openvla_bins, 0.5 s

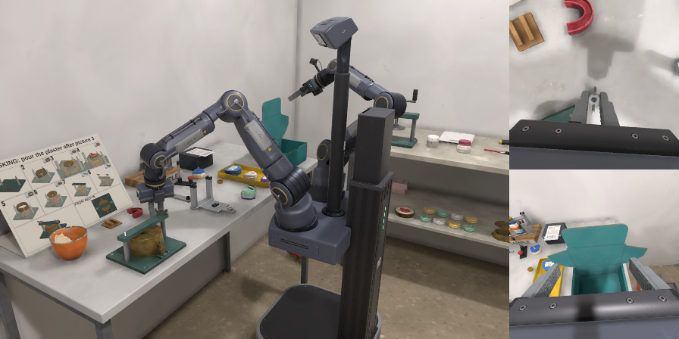R 190 -329 1839, -70 39 60, 52 -30 80, 110. L -331 150 1386, -10 85 51, 87 -18 46, 16. Base. Camera 677, -1 -94 -35

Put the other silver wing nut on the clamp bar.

128 128 128 128 128 128 255 117 106 49 127 73 107 17 128 128 128
